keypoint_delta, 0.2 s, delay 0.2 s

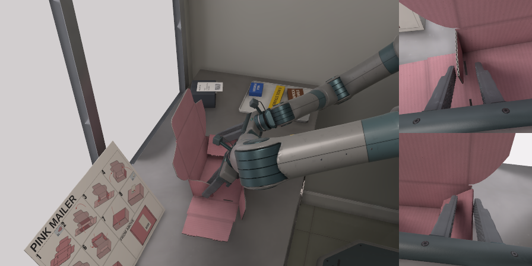R 37 968 1214, -84 52 18, 26 9 96, 32. L -9 1007 992, -51 85 14, 27 0 96, 39. Base. Camera 1051, -2 61 79, 100 4 0

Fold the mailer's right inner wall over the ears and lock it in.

R500505501504505507500502492 L529427494578530541476499447 B500500500
